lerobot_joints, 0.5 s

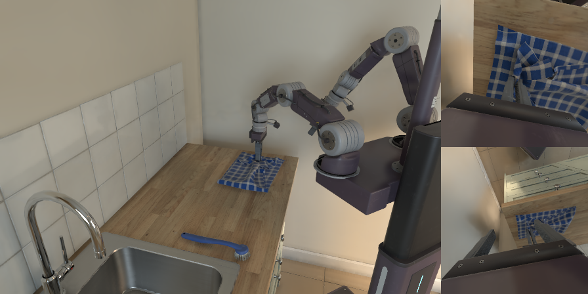R joints -11 17 125 48 20 -78, 441 -46 188, 34 33 -88, -71 71 -1, 100. L joints -3 69 55 0 56 44, 567 160 29, 0 0 -100, -66 75 0, 8. Torso joints 776. Camera -604 945 744, 81 -40 -43, -45 -89 -1
{"right_j1.pos": -10.8, "right_j2.pos": 16.8, "right_j3.pos": 125.3, "right_j4.pos": 48.3, "right_j5.pos": 20.1, "right_j6.pos": -77.5, "right_grip.pos": 91, "left_j1.pos": -3.0, "left_j2.pos": 69.0, "left_j3.pos": 54.8, "left_j4.pos": 0.3, "left_j5.pos": 56.1, "left_j6.pos": 44.0, "left_grip.pos": 7, "t1.pos": 775.9}

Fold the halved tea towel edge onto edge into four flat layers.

{"right_j1.pos": -10.8, "right_j2.pos": 16.8, "right_j3.pos": 125.2, "right_j4.pos": 48.2, "right_j5.pos": 20.1, "right_j6.pos": -77.4, "right_grip.pos": 91, "left_j1.pos": -4.8, "left_j2.pos": 72.8, "left_j3.pos": 47.8, "left_j4.pos": 3.5, "left_j5.pos": 54.3, "left_j6.pos": 45.5, "left_grip.pos": 6, "t1.pos": 775.8}
